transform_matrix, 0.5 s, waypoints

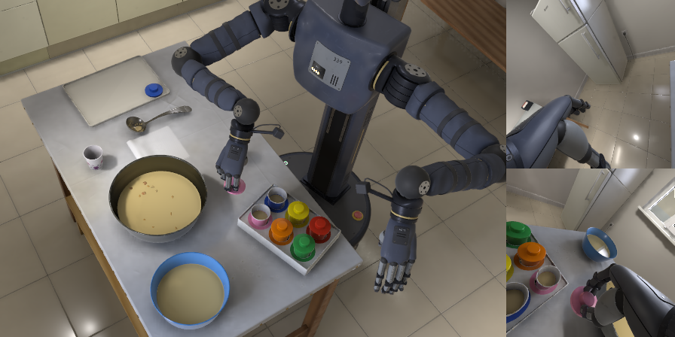R 497 -10 144, 0 0 -100, 92 38 0, 21, tips 15 27 124, 24 63 126, 6 64 125, -10 43 57, -22 41 52. L 539 472 336, 0 0 -100, -85 -52 0, 96, tips 15 12 123, 21 -106 124, 4 -106 125, -13 -107 122, -28 -104 102. Base. Camera 1254 585 1522, -48 -34 -80, -66 75 8
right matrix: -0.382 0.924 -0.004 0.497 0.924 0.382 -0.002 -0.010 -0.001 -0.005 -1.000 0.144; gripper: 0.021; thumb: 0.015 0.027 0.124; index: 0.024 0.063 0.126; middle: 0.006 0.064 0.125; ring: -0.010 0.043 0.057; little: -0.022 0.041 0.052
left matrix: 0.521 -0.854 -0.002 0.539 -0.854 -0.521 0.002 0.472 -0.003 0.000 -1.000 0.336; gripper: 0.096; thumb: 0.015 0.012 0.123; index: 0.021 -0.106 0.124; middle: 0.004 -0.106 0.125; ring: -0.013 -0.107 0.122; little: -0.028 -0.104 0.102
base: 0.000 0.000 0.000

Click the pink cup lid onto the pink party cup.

right matrix: -0.468 0.884 -0.001 0.486 0.884 0.468 0.002 0.080 0.003 0.000 -1.000 0.128; gripper: 0.006; thumb: 0.016 0.035 0.123; index: 0.023 0.058 0.125; middle: 0.006 0.061 0.124; ring: -0.010 0.042 0.057; little: -0.021 0.041 0.053
left matrix: 0.520 -0.854 -0.002 0.539 -0.854 -0.520 0.001 0.472 -0.002 0.001 -1.000 0.336
